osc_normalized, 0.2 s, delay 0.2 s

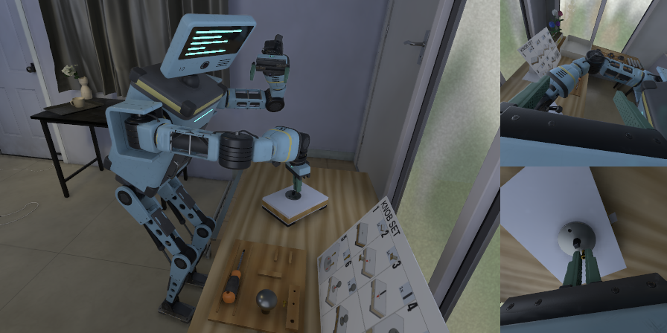R 564 0 80, 9 8 -99, -63 77 0, 8. L 411 40 491, 14 -92 -38, -99 -16 3, 110. Base. Camera 650 -1007 692, -24 85 -47, 96 29 3

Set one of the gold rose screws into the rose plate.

[-0.002, 0.001, -0.015, 0.000, 0.000, 0.000, 1.00, 0.000, 0.000, 0.000, 0.000, 0.000, 0.000, -1.00, 0.000, 0.000, 0.000]
